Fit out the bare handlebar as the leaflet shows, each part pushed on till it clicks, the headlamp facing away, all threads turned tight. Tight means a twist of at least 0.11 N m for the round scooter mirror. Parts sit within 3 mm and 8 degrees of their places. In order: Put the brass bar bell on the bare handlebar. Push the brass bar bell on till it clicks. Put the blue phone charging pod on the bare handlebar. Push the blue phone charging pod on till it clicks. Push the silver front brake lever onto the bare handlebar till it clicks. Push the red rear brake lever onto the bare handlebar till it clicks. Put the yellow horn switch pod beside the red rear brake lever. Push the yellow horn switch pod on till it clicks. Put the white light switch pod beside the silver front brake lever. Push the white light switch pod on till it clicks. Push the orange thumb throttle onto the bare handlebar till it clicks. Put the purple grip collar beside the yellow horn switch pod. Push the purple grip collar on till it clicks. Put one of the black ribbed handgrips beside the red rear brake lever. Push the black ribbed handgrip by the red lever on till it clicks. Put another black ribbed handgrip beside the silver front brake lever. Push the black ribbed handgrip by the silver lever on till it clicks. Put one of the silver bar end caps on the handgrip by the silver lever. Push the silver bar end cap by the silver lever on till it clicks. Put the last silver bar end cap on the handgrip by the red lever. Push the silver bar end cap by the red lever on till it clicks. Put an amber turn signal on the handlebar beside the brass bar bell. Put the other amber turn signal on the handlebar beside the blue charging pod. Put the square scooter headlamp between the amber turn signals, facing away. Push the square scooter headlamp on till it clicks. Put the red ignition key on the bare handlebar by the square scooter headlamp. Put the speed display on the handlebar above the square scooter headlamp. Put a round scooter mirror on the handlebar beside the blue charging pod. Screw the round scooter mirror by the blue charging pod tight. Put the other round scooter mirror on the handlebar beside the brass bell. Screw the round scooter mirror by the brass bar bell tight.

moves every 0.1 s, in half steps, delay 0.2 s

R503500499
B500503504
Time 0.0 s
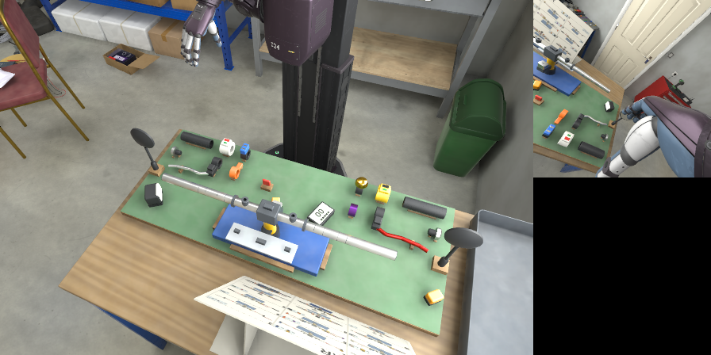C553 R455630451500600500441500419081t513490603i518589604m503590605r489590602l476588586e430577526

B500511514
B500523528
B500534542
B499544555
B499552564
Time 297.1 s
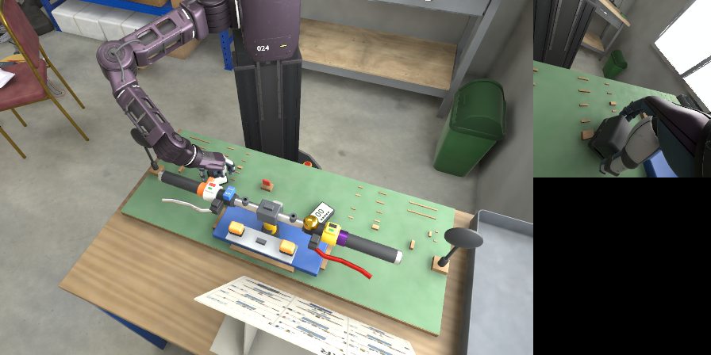C553 R454703405501600498594500534063t513501605i520578606m505577606r492534555l482533550e398629444

Rt500504500i500496500m500495500
Rt500504500i500496500m500495500
Rt500504500i500496500m500495500
Rt500499500i500496500m500500499
Ri500496500
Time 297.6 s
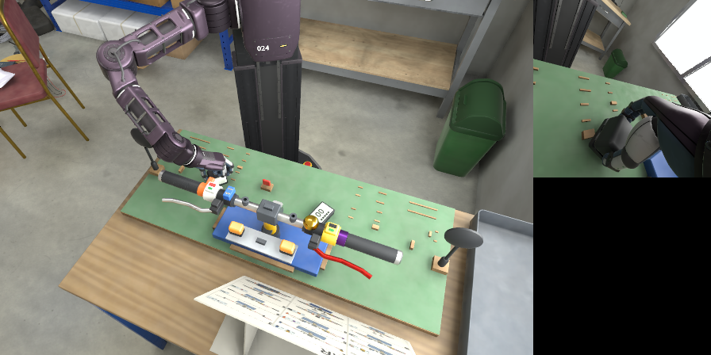C553 R454703405500600497594501534052t513506605i520572606m505571606r492534555l482533550e398629444

Rt500507500i500498500m500496499
Rt501524497i499491499m500488498r500500498l500500498
Rt503538491i498484497m499482496
Rt503540489i498482497m499481495r500500497l501500498
Rt503540488i498480496m499479494l501501498
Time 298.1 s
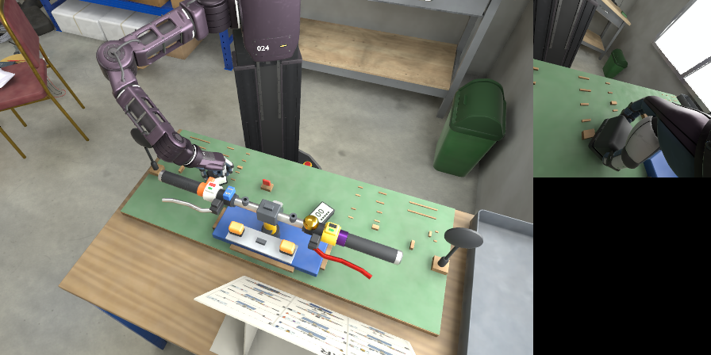C553 R454703405500600497594501534048t513508605i520569605m505569605r492534554l482533549e398629444

Rr500500498
Rr500500498l500500498
R504496502r500500498l500500498
R506482501
R512464499498502499500r500500498l500500498
R528446491498506499500
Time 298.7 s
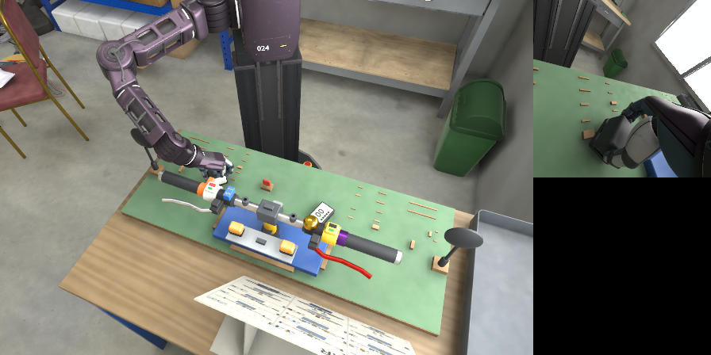C553 R454703405500600497594501534048t513509605i519569605m504569605r492534551l482533546e398629444

R548434483496510498500
R566424472496516498500r500501498l500501499e518464480
R574420464494520499500e526458473
R577418454492522498500e532458469
R575420449492524498500e537456469
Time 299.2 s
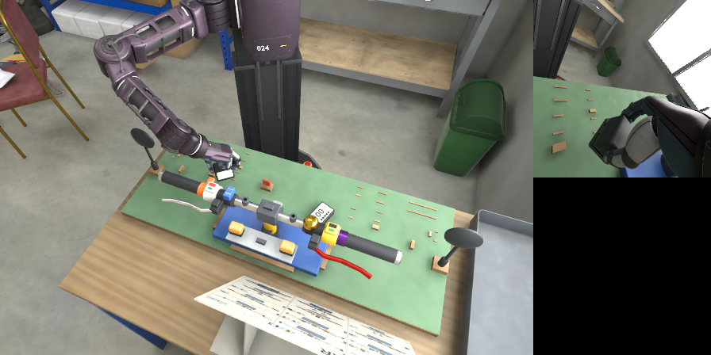C553 R462689402501600495596500527048t513509605i519569605m504569605r492534549l482533544e400624442

R568424441492526498500
R558430434492526498500t502539488r499501499l500501499
R546434427492526498500
R534438419491528500500
R521446408491528500500e550474473
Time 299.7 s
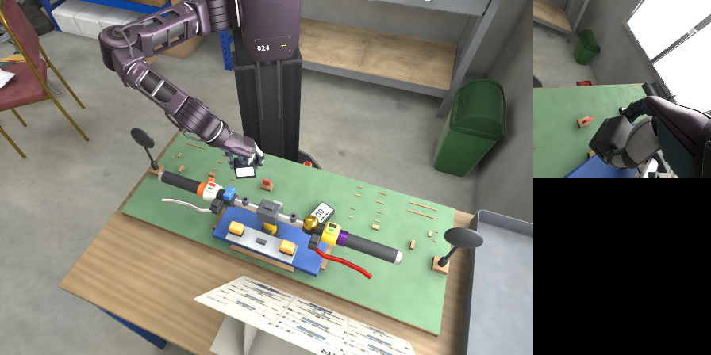C553 R481669386500599488600501504048t513509605i519569605m504569605r492535547l482535543e412612432

R510456399489528499500e553480472
R501468394488526501500
R495482398490524502500
R495502412493520501500
R498516430495518502500
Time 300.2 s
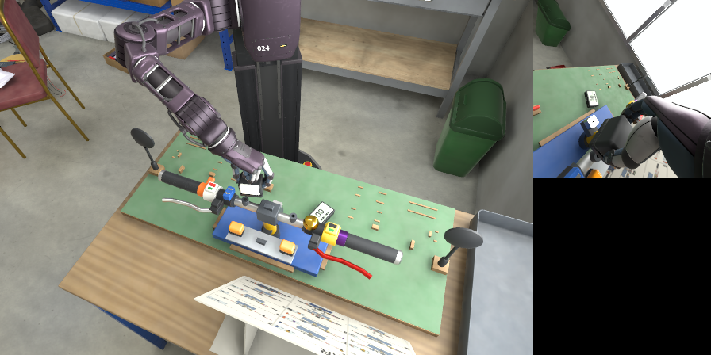C553 R484658361496598481598500481048t512509605i519569605m504569605r491535547l481535543e426608425

R504534449495514502500
R512548461495512502500
R519570474495512502500e532532489
R525582485494514504500
R521576497495512502500
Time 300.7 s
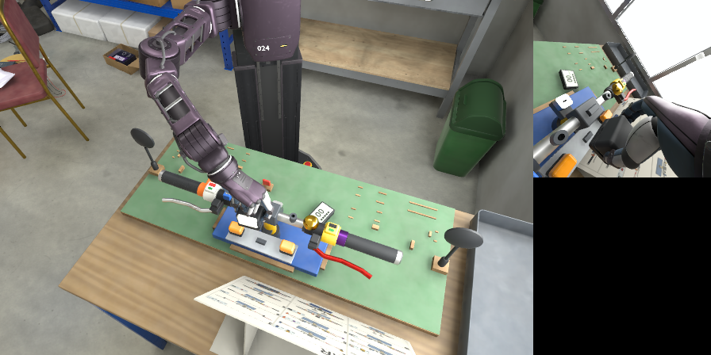C553 R484663346493597479595500469048t512509605i519569605m504569605r491535547l481535543e436614420

R516556503496508500500
R508534506
hold
hold
hold
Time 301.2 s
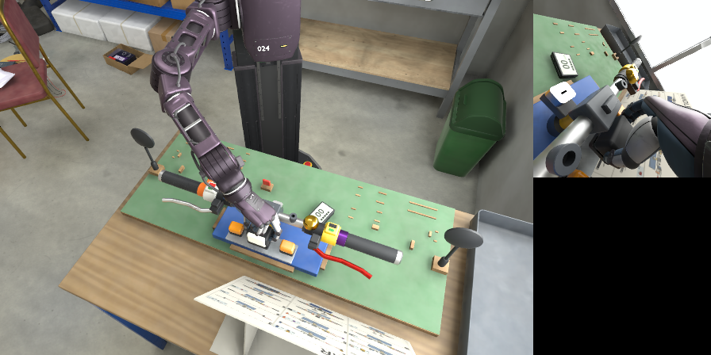C553 R489679344490597476592500461048t512509605i519569605m504569605r491535547l481535543e440621418

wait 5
R502502505501502503500t501539488i499480496r500501500
R502506505500502504500
R502506505
R501506503
R501506503
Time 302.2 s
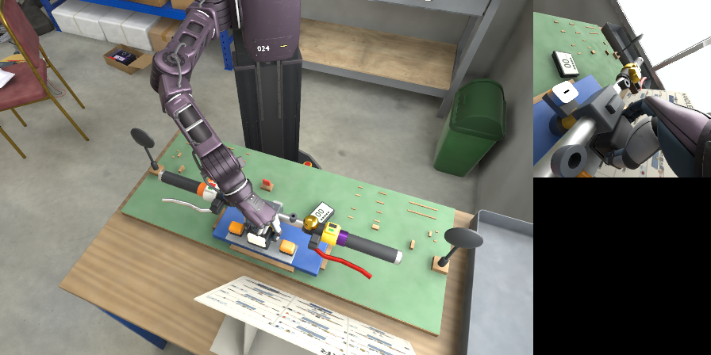C553 R488680345488596476592501460048t510509604i519569605m505569605r491536547l482535543e440621418

R501506503t505540488
R503506504
R503506504
hold
hold
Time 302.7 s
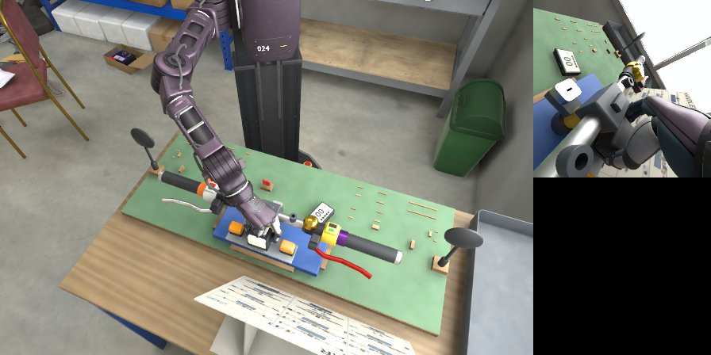C553 R488682345488596476592501460048t510509604i519569605m505569605r491536547l482535543e440622418

hold
hold
hold
R501506503500502500500t507547482i499476495m500475492
R501516503t507549480i498475494m500474491
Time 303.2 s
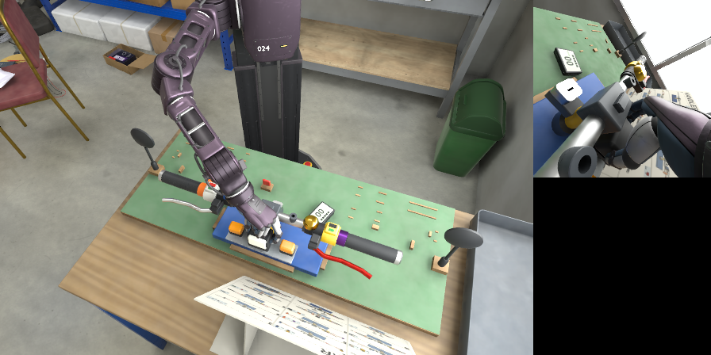C553 R489683345488596476592501460048t510509604i519569605m505569605r491536547l482535543e440622418

R501520503
R501524503501500503500t507549480
R501528503m499473491
R501532503
hold
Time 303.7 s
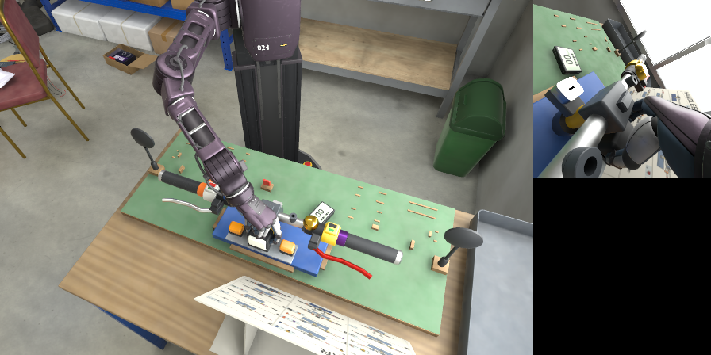C553 R489684345488596475591501459047t510509604i519568605m505569605r491536547l482535543e441623418

R500530500504500502500
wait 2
R498516499t508547483i499476495m501476493
R498502499t507543486i500479496m501478494
R500496500t507540488i500480497m501479495e499488502
R501494503t505538489i499482497m500480495
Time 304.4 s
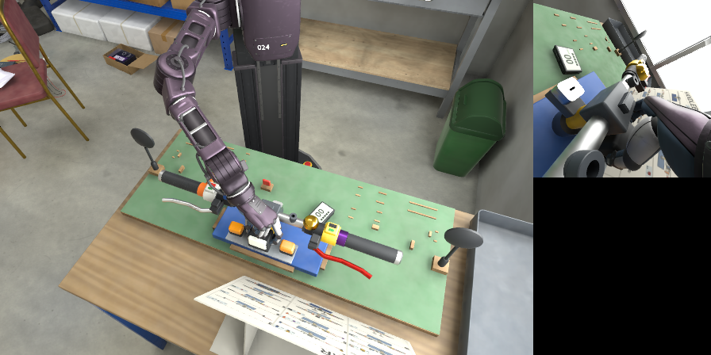C553 R489684345488596475591501459047t509509604i519568605m505569605r491536547l482535543e440623418

R500494504t504536490m499481495
R500494504t504535491i498483497m499481495
R501494503t504534492
Rt503533492m499482495
Ri499484498m499482496
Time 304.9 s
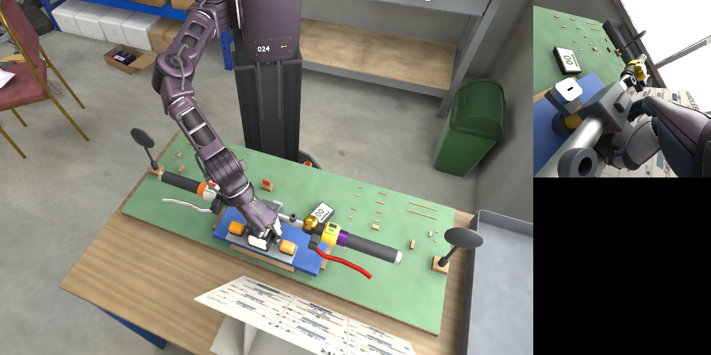C553 R489683345488596477591502459048t511509604i520569605m505569605r491536547l482535543e440622418

hold
Rt502532493m500483496
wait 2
Rt500516498i499492499m500491498
Rt500500499i499500500m499500500
Rt500498500i500502500m500502500
Rt500496500i500504500m500504500
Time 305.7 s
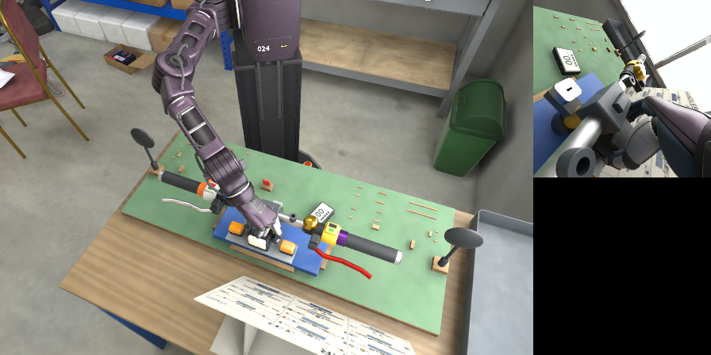C553 R489683345488596477591502459050t511508604i520570605m505570605r491536547l482535543e440621418

Rt501490500i500509500m500509500r500500501l500500501
Rt501493500i500508500m500508500r500497503l501497503
Rt501497500i500502500m500503500r500499504l500499504
Rt501502500m500499500r500499503l501499505
R501496503r500500505l500500504
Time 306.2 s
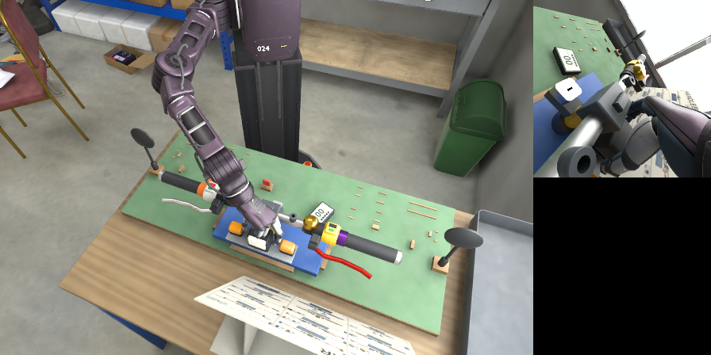C553 R488683345488596477591502459067t512499604i520579606m505579605r491534549l482533545e440621418

R501490503l501499503
R501486503r500500504
R501484503t500501500r500500502
R501484503l500500501
R502482501
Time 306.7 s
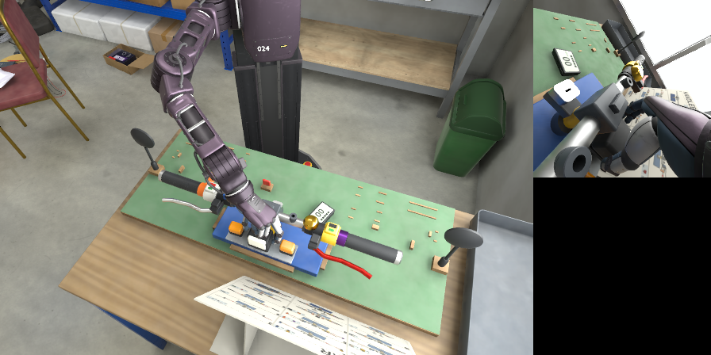C553 R488681345488596477591502459063t513501604i520577606m505577605r491534555l482533549e440620418

R502482501
R502484501
R501488503
R501492503
hold
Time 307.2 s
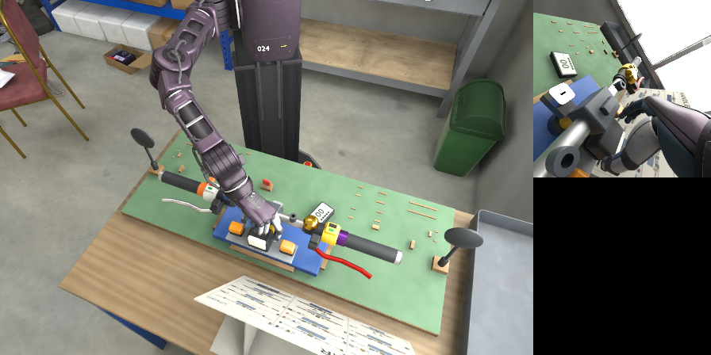C553 R488677345488596477591502459063t513502604i520577606m505577605r491534555l482533550e440618418

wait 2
Rt500507500i500496500m501495500
hold
Rt500506500i500496500m500495500
Rt500506500i500496500m500495500
Rt500505500i500496500m500495500
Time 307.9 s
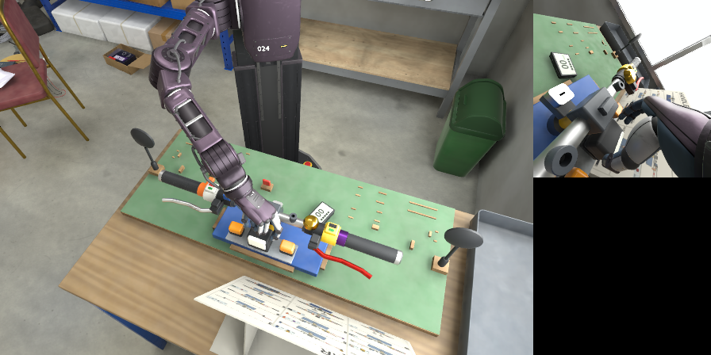C553 R488677345488596477591502459055t513506604i520574606m506574605r491534555l482533550e440618418

Rt500505500i500496500m500495500
Rt500504500i500495500m500495500
Rt500504500i500495500m500495500
Ri500495500m500495500
Rt500503500i500495500m500495500
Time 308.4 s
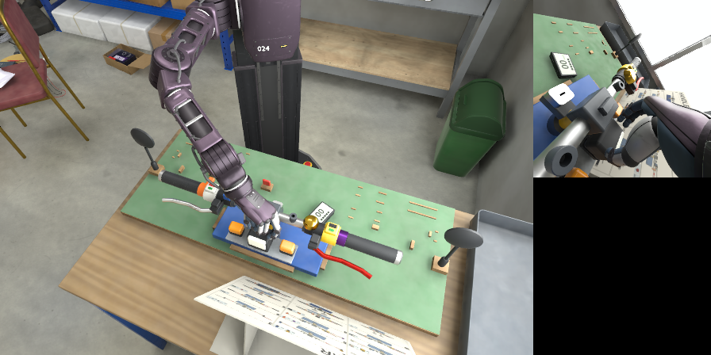C553 R488677345488596477591502459041t513513604i519568606m505567605r491534555l482533550e440618418

Rt500503500i500495500m500495500
Rt500503500i500494500m500495500
Rt500503500i500494500m500495500
Rt500504500i500494500m500495500
Ri500494500m500495500
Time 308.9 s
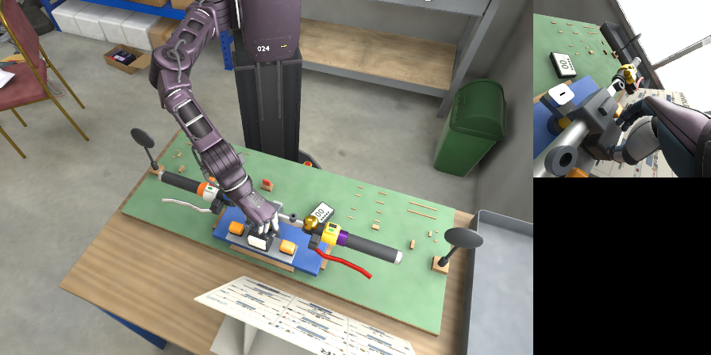C553 R488677345488596477591502459029t513518604i519560606m505559605r491534555l482533550e440618418

Rt500498500i500494500m500495500
Ri500494500m500494500
Ri500494500m500494500
Ri500494500m500494500
Ri500494499m500494499
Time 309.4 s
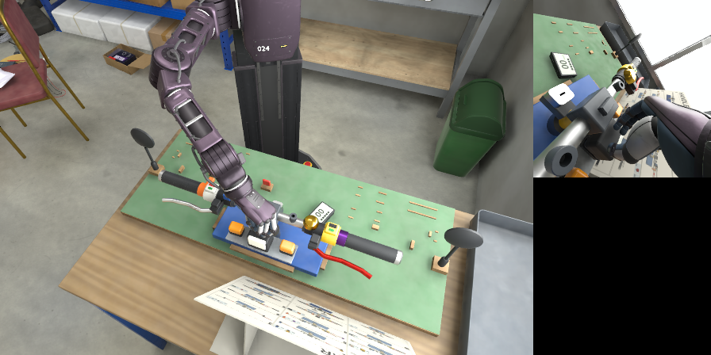C553 R488677345488596477591502459019t513519604i520550606m505550606r491534555l482533550e440618418

Rt500502500
Rt500507500i500497499m500498499l500500499
Rt500506500i500498500m500498500l501500500
Rt500507500
Rt500506500
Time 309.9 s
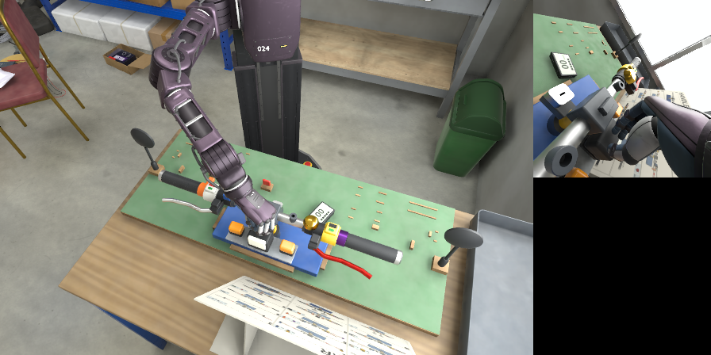C553 R488677345488596477591502459009t513521604i520543605m505543605r491534555l482533550e440618418

Rt500505500
Rt500505500
Rt500505500
Rt500505500
Rt500505500
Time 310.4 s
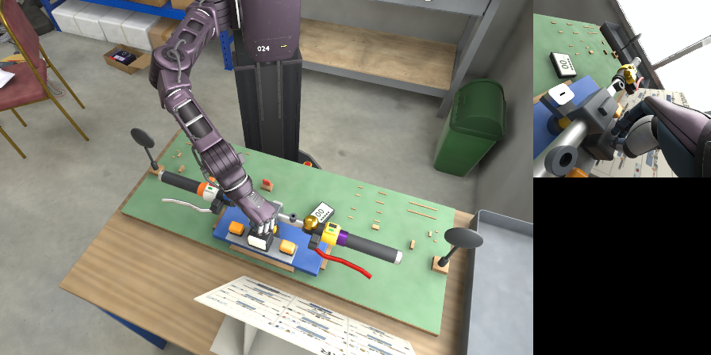C553 R488677345488596477591502459000t513529604i520542605m505542605r492534555l483533550e440618418

Rt500505500
Rt500504499i500498500m500498500
Rt501510496i499494498m499495498r500500498l500500498
R503500504t500505498i499497499m500497499
R503506504m500498499r500500497l500500498
